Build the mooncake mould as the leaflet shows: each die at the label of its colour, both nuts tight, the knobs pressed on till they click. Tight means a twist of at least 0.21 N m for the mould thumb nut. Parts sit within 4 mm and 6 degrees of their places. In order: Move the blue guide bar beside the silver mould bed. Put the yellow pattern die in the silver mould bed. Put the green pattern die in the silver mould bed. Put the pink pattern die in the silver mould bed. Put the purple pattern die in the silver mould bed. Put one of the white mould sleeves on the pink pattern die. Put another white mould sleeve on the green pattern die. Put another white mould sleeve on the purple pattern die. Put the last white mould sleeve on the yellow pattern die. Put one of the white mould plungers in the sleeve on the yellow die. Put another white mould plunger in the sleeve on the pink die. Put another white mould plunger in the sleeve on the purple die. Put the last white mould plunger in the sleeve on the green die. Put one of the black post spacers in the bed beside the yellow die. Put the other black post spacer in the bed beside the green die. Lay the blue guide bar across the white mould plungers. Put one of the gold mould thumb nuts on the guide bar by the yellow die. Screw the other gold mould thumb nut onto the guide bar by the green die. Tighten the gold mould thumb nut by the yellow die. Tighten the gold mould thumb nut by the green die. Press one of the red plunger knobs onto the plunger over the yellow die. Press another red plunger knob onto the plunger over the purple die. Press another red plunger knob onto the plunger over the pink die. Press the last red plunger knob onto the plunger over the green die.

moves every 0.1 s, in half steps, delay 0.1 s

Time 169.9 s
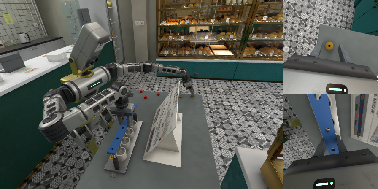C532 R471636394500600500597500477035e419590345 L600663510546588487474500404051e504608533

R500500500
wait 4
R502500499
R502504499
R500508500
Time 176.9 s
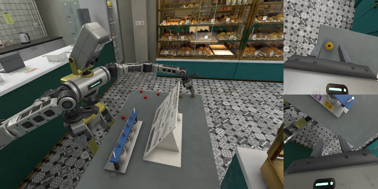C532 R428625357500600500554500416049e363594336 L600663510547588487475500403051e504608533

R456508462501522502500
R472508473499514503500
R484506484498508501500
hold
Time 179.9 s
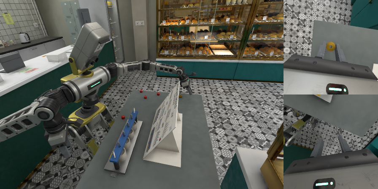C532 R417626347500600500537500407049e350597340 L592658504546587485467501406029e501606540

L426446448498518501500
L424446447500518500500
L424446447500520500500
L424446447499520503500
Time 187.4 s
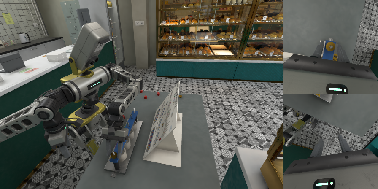C532 R417626347500600500537500407049e350597340 L461645352489588453403500523043e485602448

R504494501500498500500 L501488504
R516488503500494500500 L505476509
R531488505500488500500 L510462524502500499500
R544490507500480500500 L515454541504500499500
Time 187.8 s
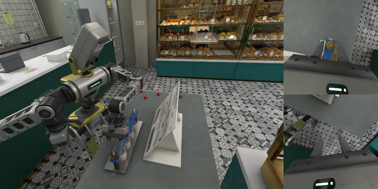C532 R419625348500600500540500408049e352597339 L462641354489588453403500523043e486600449

R557496509500474500500 L522454562504500499500
R569504511500470500500 L530464581506500498509
R571512513500468500500 L535478596508500499500
R571516511500466500500 L537490601508500499500
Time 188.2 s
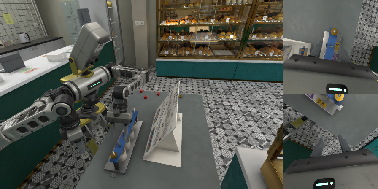C532 R435625350500600500561500421049e368594335 L469632372490590457403500523052e498595463

R573520510500466500500 L538496603508502499500
R573522510499468498500 L538498603510502499500
R573526512499468498500 L538500603510500499500
R566528510500470500500e558498502 L536498606510500499500
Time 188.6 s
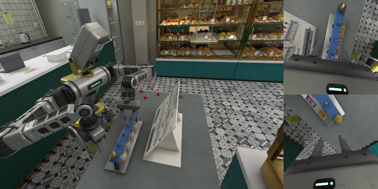C532 R451630352500600500579500439049e384594334 L477631395491592462403500523052e507594482

R557532509500474500500 L538500605510502499500
R544528507499480498500 L538500603508502499500
R527522504499488498500 L538500603508500499500
R513514502499494498500 L536502604510500497500
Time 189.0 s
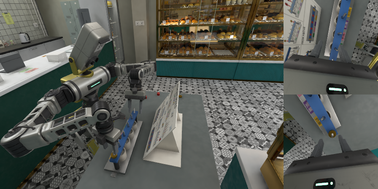C532 R461636354500600500588500452049e393595334 L486630418492594468403500523052e511595503

L536506604510502497500
R500502500 L538510603510502499500
R500500500500500500500 L538514603508500499500
L540518603508500499500
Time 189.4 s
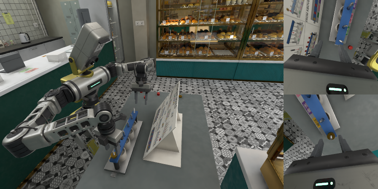C532 R461637354500600500588500453049e393595334 L494632441494596473403501524052e508597524

L540520603510502499500
L544518597510500499500
L552518590508500499500
L564518580508500498500
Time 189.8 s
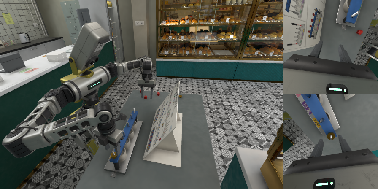C532 R461637354500600500588500453049e393595334 L505636462495598479403500524052e500599543

L576518572508500498500e474500538
L584518565510500497500e485498524
L587518562510500497500e490502516
L589518561508500498500e496504506
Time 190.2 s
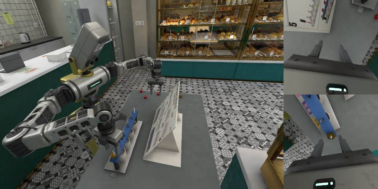C532 R461637354500600500588500453049e393595334 L523640477496599485403500525052e495600550

L589520561508500498500e500502500
L589522560508500498500
L588528558510502497500
L586534558510502497500
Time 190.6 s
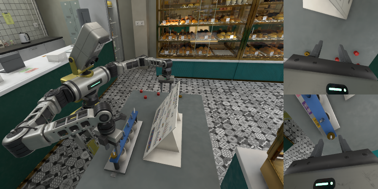C532 R461637354500600500588500453049e393595334 L540644489497599490403500525052e495600549

L584538557508500498500
L583544555507500496500
L584546553507500496500
L577546551507500496500
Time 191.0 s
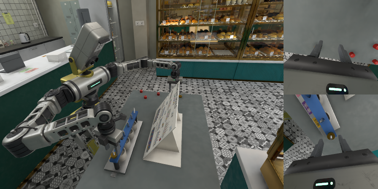C532 R461637354500600500588500453049e393595334 L559653502498600496403500526052e499602545

L564546542505500496500
L550540530506500498500
L533530517
L517520507
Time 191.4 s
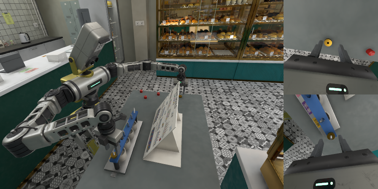C532 R461637354500600500588500453049e393595334 L572663511499600500403499525052e504606534

hold
hold
hold
hold
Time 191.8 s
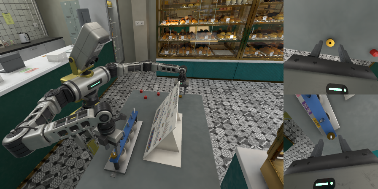C532 R461637354500600500588500453049e393595334 L572664511499600500403500526052e504606534

L502508499
L504518501
L503528501
L502532499
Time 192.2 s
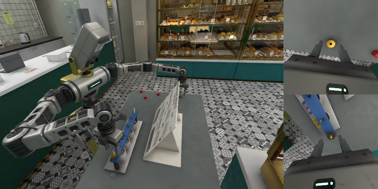C532 R461637354500600500588500453049e393595334 L573667511500600500403500525052e505607533

L502524499
L500514500
hold
L500502500
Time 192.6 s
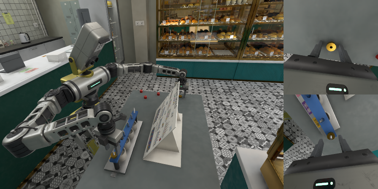C532 R461637354500600500588500453049e393595334 L573671511500600500403500525052e505609532

hold
L500500500499500498463
hold
L500500500500500500500
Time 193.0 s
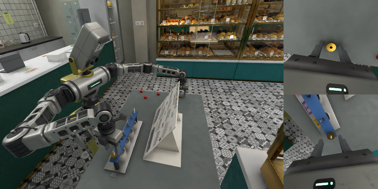C532 R461637354500600500588500453049e393595334 L573671511500600500403501525028e504609533

hold
hold
hold
L497488499
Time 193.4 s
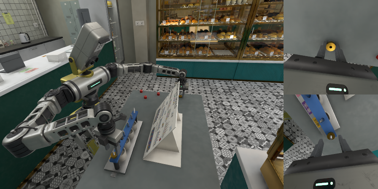C532 R461637354500600500588500453049e393595334 L573671511500600500403500525028e505609532

L495476497
L486458490
L477442480
L462428468
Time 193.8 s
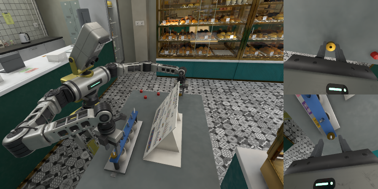C532 R461637354500600500588500453049e393595334 L571664509500600500403500526028e504607535

L451424459
L445422455e490472522
L442422451e493472517
L440426450e494476508
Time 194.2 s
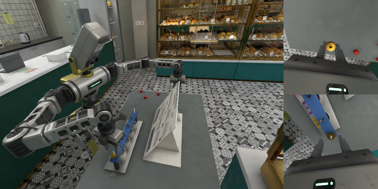C532 R461637354500600500588500453049e393595334 L559645499501600500403501526028e501600542

L439430448
L437442447501498502500
L430456441
L425474436
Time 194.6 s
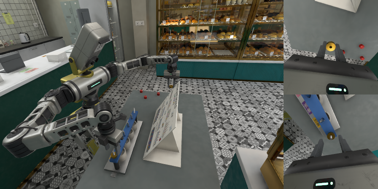C532 R461637354500600500588500453049e393595334 L546634489501600500403501525028e500597542

L421488433
L418498430
L416500429
L416500429499498503500
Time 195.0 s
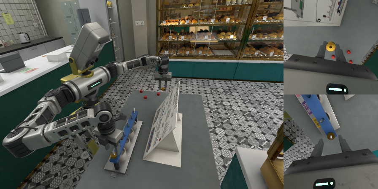C532 R461637354500600500588500453049e393595334 L528631474501600500403501525028e502596539

L418502430e518488458
L418502430e520490451
L416500430e521492441
L416502430
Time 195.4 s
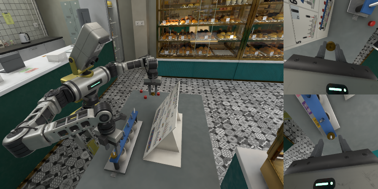C532 R461637354500600500588500453049e393595334 L508631457500600500403500524028e507594527

L418502430
L418500430500498500500
L420502434
L431506443
